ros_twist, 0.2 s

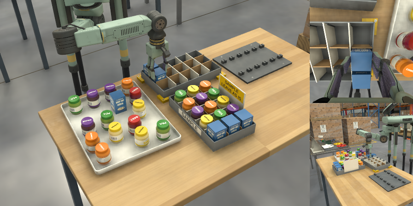R 478 280 84, 1 0 -100, 42 -91 0, 57. Base. Camera 1828 131 1009, -77 7 -63, 13 99 -4

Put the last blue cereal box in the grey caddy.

twist: {linear: {x: 0.000, y: 0.000, z: 0.019}, angular: {x: 0.00, y: 0.00, z: 0.00}}
gripper: {position: 0.066}
cmd_vel: {linear: {x: 0.000, y: 0.000}, angular: {z: 0.00}}
